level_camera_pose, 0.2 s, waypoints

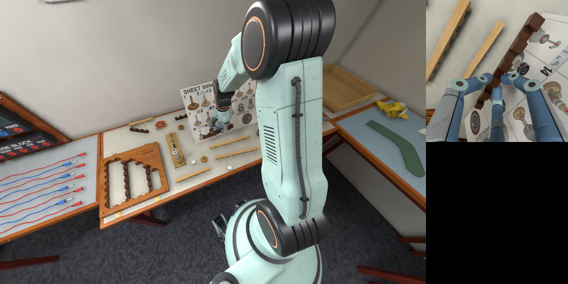R 42 602 485, 0 100 0, -43 0 90, 16, tips 0 -17 147, 13 8 147, -13 8 147. Base. Camera 693, 0 83 55, 100 0 0
R511650371500600500457500590016t500500500i500500500m500500500 B500500500

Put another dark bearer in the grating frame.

R496645368500600500451500587001t500507497i496495497m504494497
